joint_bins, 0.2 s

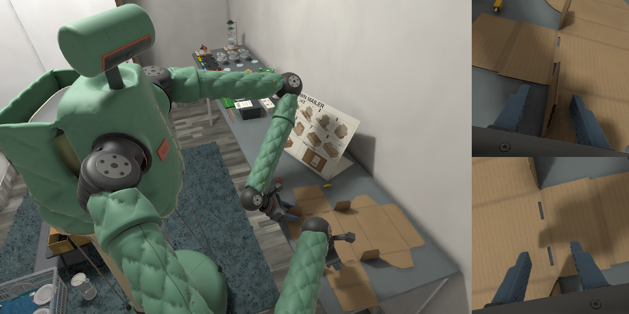R joints 62 53 -88 119 43 -69 -116, 701 -198 46, 41 7 -91, 17 -99 0, 50. L joints 82 20 -129 125 14 -99 -46, 593 19 30, 81 13 -57, 17 -99 2, 50. Torso joints 741. Base. Camera 424 -737 989, -5 76 -65, 100 2 -5

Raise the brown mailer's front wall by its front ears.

128 128 128 128 128 128 128 115 128 128 128 128 128 128 128 24 128 128 128 128
